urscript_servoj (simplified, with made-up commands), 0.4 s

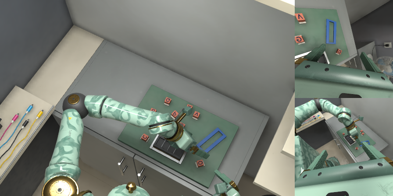R joints 90 32 -23 140 -121 121 -11, 334 -77 391, 30 69 -65, 94 -32 10, 110. L joints 90 39 -82 115 -125 66 41, 512 31 150, 30 -55 -77, -40 -81 43, 110. Torso joints 260. Base. Camera 72 -129 1470, 33 28 -90, 59 -81 -4
right: servoj([1.5787, 0.5568, -0.4047, 2.4352, -2.1159, 2.1072, -0.1934])
right: rq_move(0)
left: servoj([1.5772, 0.6837, -1.4357, 2.0025, -2.1870, 1.1516, 0.7107])
left: rq_move(0)
set_torso([0.260])
set_base([0.000, 0.000, 0.0000])

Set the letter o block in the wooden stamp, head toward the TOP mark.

right: servoj([1.5737, 0.5576, -0.4042, 2.4369, -2.1168, 2.1049, -0.1941])
left: servoj([1.7712, 0.4885, -1.7445, 1.9671, -2.3058, 1.1424, 0.7357])
set_torso([0.261])
set_base([0.000, 0.000, 0.0001])
